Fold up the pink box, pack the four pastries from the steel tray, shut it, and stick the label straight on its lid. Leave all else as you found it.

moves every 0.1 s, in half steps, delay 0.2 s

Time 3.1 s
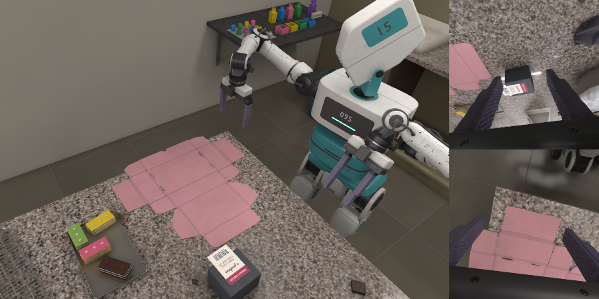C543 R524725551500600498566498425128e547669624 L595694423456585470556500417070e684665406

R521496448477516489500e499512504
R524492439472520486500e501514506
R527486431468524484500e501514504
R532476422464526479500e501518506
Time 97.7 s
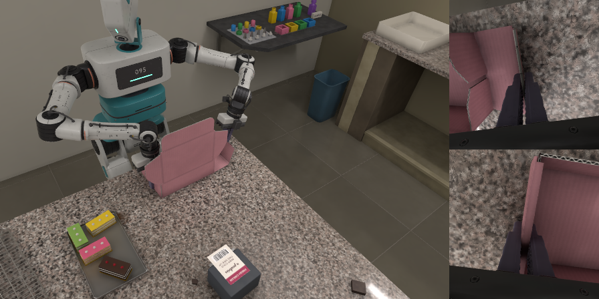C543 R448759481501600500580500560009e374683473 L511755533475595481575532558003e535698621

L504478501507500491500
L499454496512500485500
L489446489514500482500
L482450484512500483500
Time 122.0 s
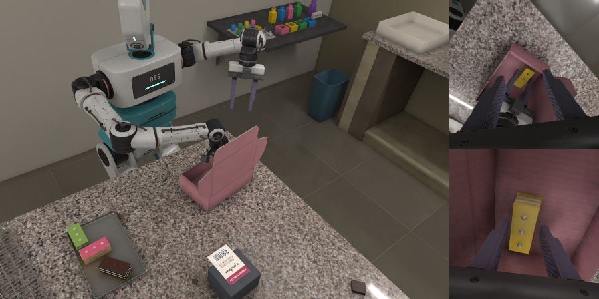C543 R521755495527596510430512570049e431688469 L528698531495597475600505498060e543666614

hold
hold
hold
R485458492
R468418482500502500500
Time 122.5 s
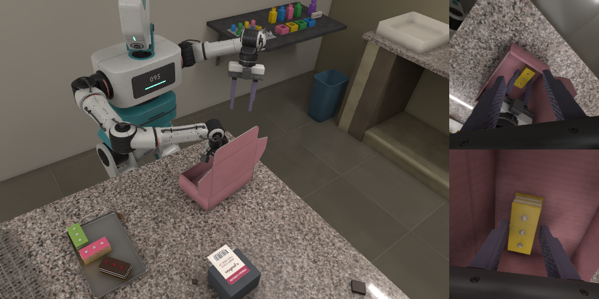C543 R521755495527596510430512570049e430688469 L528698531495597475600505498060e543666614

R453408472500508500500e455448472
R442424464500512500500e444454468
R429448454502522500500e426474462
R418474449504530501500e412488460
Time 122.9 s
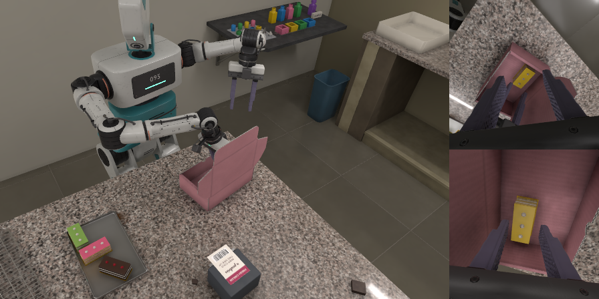C543 R512737489528596508434513574049e421678463 L528698531495597475600505498060e543666614

R412490444504536501500e412490466
R411498442504538503503
R411502442504538503500
R410502444504536501500
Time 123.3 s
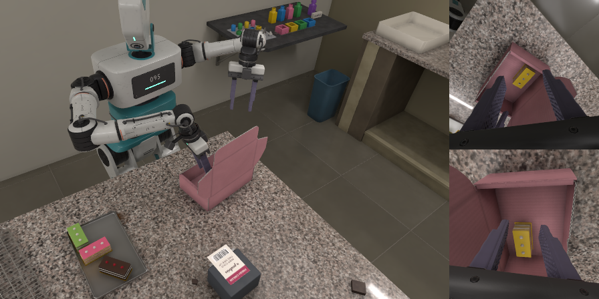C543 R495733479530595504452511587049e406676457 L528698531495597475600505498060e543667614

R410502444504536501500
R410502444504538503500
R412502444504538503500e413502503
R412500444504536501500e412498511
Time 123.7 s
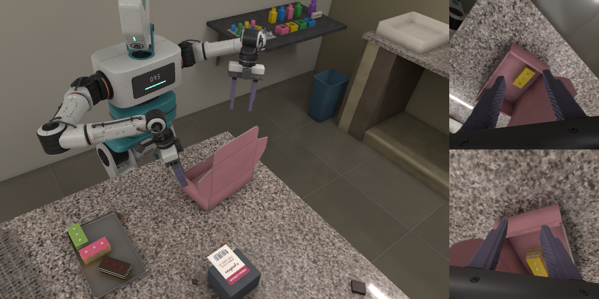C543 R476733467530595498478509597052e384678453 L528698531495597475600505498060e543667614

R410502444504536501500
R411502442504536503500
R411500442504538503500
R410502444502538500500
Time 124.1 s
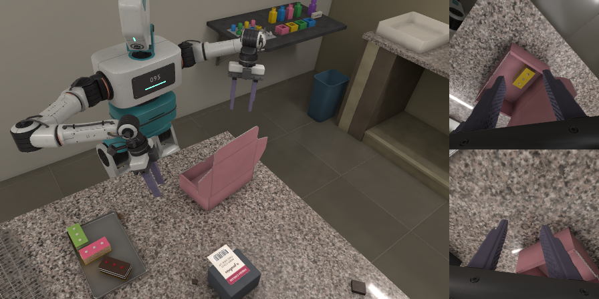C543 R456734454529595492507506600052e364679456 L528698531495597475600505498060e543667614

R410504444502536500500
R410504444504536503500
R412504444504538503500
R410504444502538500500
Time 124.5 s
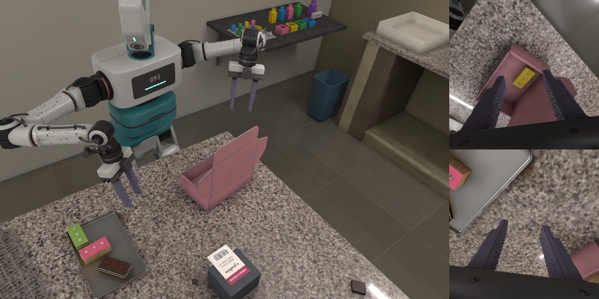C543 R436734442526596487534504594052e347682462 L528698531495597475600505498060e543667614

R410502444502536500500
R410502444504536501500
R410504446504538503500
R412508446502536502500
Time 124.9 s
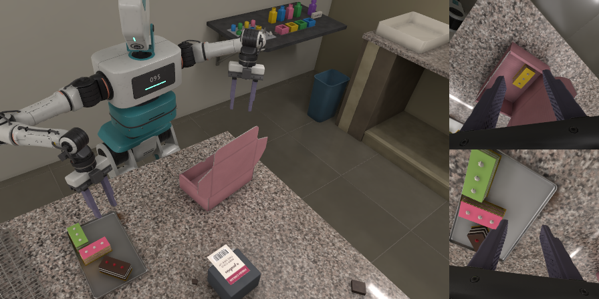C543 R414735428521596482562501578052e333686471 L528698531495597475600505498060e543667614

R427518454502530500500
R446526467502522500500
R470518482500512502500
R491506495
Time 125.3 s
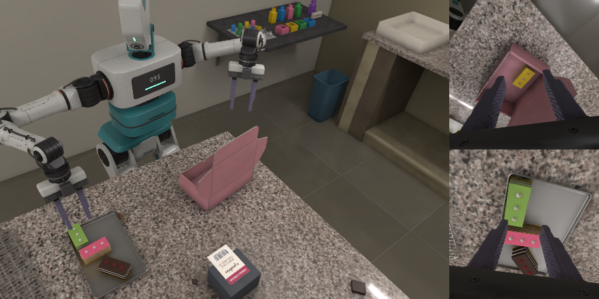C543 R397739418517597480578499562052e327687476 L528698531495597475600505498060e543667614

hold
hold
R500528500
R500554500
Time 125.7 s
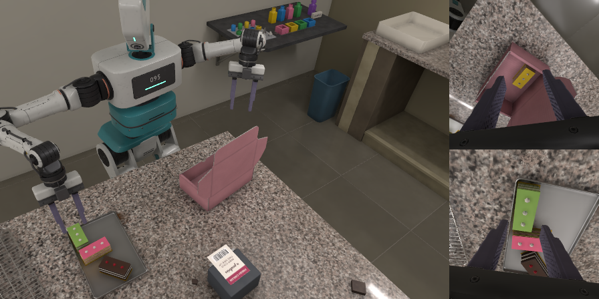C543 R396739418516597479579500561052e327687477 L528698531495597475600505498060e543667614

R500562500
R500556500
R500542500
R500530502
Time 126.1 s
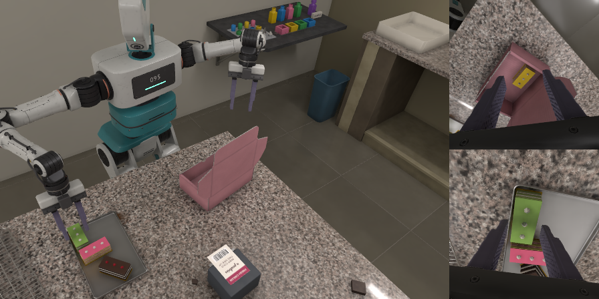C543 R396750418515597480579500561052e326687477 L528698531495597475600505498060e543667614

hold
R500504500
hold
R500500500500500500497
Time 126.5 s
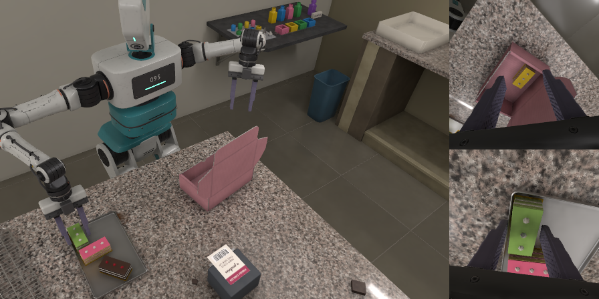C543 R396756418516597479579500561052e326687477 L528698531495597475600505498060e543667614

hold
hold
R500500500500500500497
hold
R500500500500500500497
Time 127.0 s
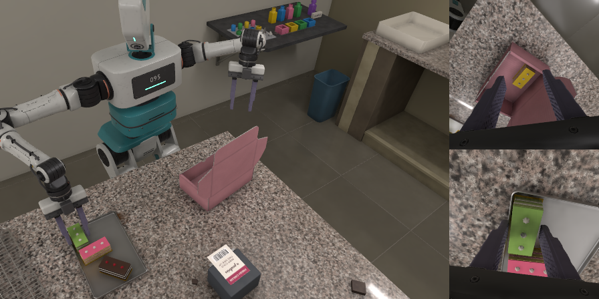C543 R396756418516597479579500561046e326687477 L528698531495597475600505498060e543667614

hold
R500500500500500500497
hold
R500500500500500500497
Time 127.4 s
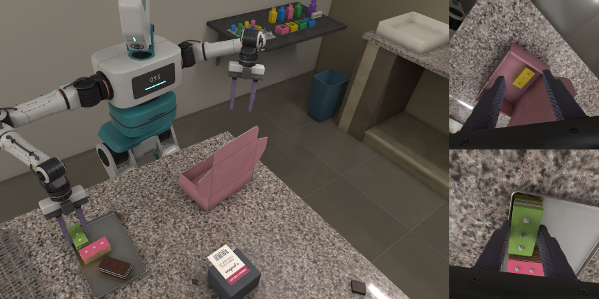C543 R396756418516597479579500561042e326687477 L528698531495597475600505498060e543667614

hold
R500500500500500500497
R500500500500500500497
R500500500500500500497
R500500500500500500497
R500500500500500500497
R500500500500500500497
R500500500500500500497
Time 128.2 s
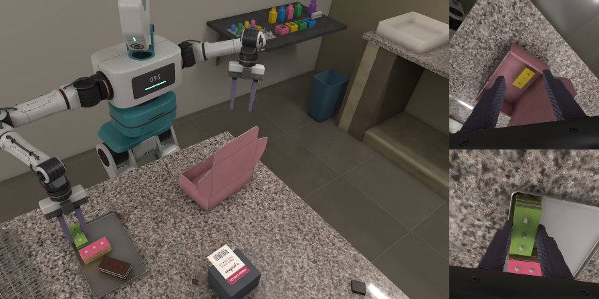C543 R396755418516597479579500561036e326687478 L528698531495597475600505498060e543667614

R500502500500500500497
R500502500500500500497
R500502500500500500497
R500476500500500500497
R502432500500500500497
R517408508500492500497
R541412524498482500497
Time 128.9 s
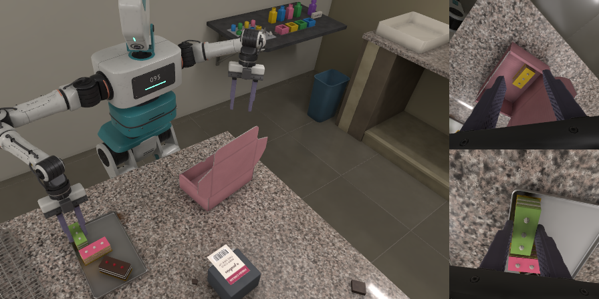C543 R396752418516597479579500561035e326687478 L528698531495597476600505498060e543667614

R562434534498472500497
R573462542498466500497
R581482547498464500497
R582488549498462502497e538488471
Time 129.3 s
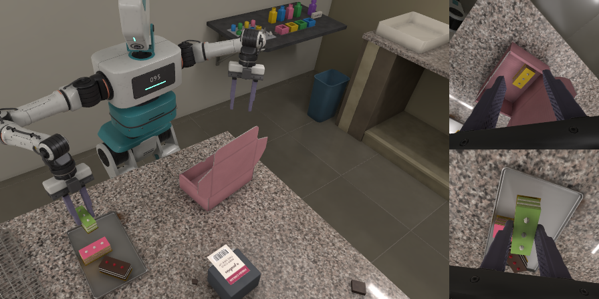C543 R406735423519596481569501573034e329686474 L528698531495597475600505498060e543667614

R581488547496462499497e540482471 Le500496502
R581488547496462499497
R581488547498462500500
R582490549498462500497
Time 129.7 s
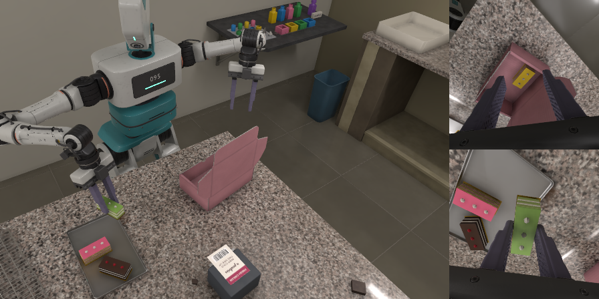C543 R424732434524596484545504589034e337684468 L528698531495597476600505498060e543666614

R580492549498464500500
R580492549498464500497
R578494549498462498500e561482478
R578496549496462497497
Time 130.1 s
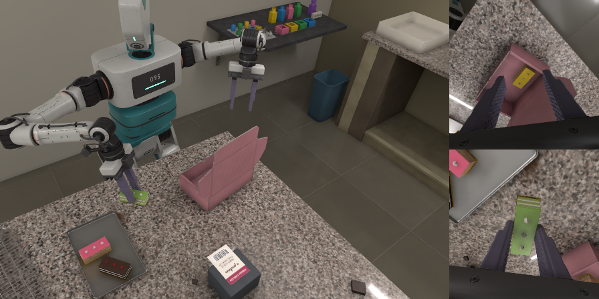C543 R444730446527596491515506599034e353681459 L528698531495597475600505498060e543666614

R581498547496464499500
R580502549498462500500
R580504549498462500497
R578504549496464497500
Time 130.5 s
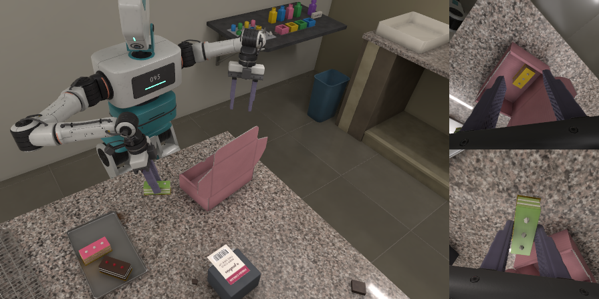C543 R462730456529596497485508599034e369678455 L528698531495597475600505498060e543666614

R578504549496464497500e579494496
R579504547496462499497e581494500
R579504547498462500500e582494507
R578504549498464500500
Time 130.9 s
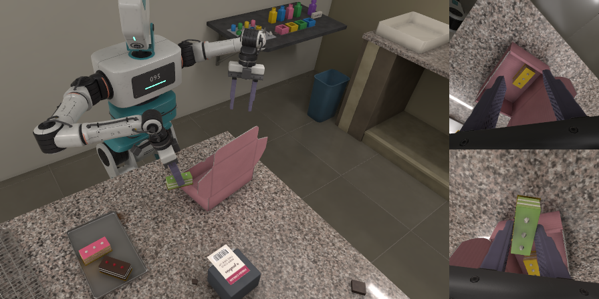C543 R478730466529596502461510592034e382677453 L528698531495597475600505498060e543666614

R577514546496464497500
R575536540496466497497
R561562526498474500500
R541586509498486500500e533538508
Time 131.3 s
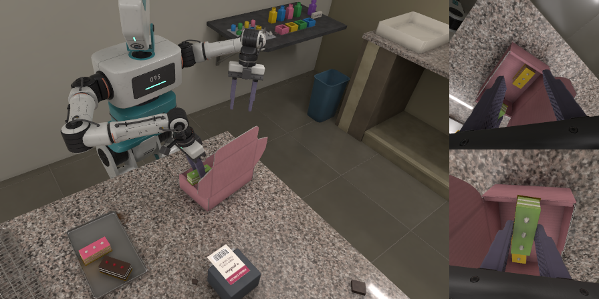C543 R497735477527596509435512575034e405678457 L528698531495597475600505498060e543666614

R521588497498494498500e514538504 Le500500498
R509574493e504532501
R505548493500502498515
R503518496
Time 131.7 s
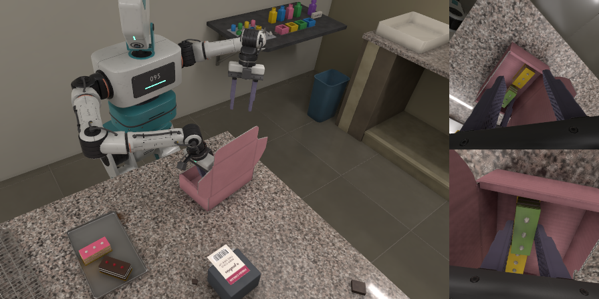C543 R503753478526596510429512570033e411686458 L528698531495597476600505498060e543667614

hold
R498500500500500500500
hold
hold
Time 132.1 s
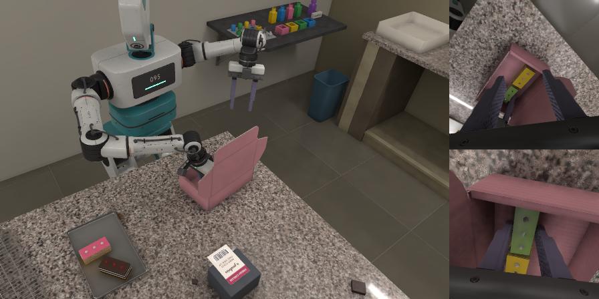C543 R503755477527596510430512570047e411687458 L528698531495597475600505498060e543666614

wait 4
R496456501
R490414503
R477406493500506500500
R458422478502512498500
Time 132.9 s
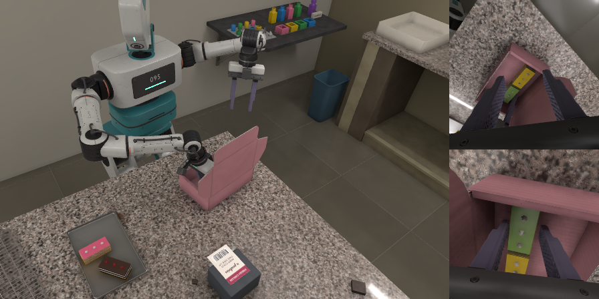C543 R503751477527596510430512570048e411686458 L528698531495597476600505498060e543667614

R441450458504520499500e430474483
R429476444504526497503
R423492440504526497500
R421498437506526497500
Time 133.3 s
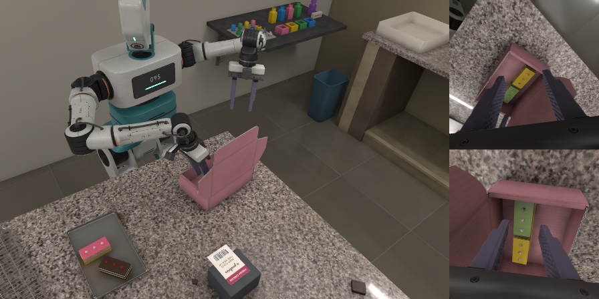C543 R492734471530595508439512578048e395678454 L528698531495597475600505498060e543667614

R424502436506528499500
R424502436504528499500e413502503
R424502436504526497500
R424500434504526497500
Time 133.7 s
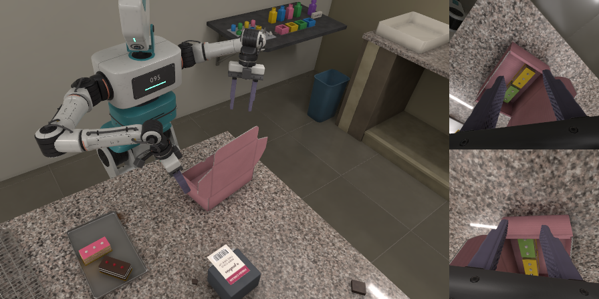C543 R477733459534594506455511589051e380681453 L528698531495597475600505498060e543667614

R429502426504528499500
R438502421504528499500
R444504416504528497500
R451504411504528497500
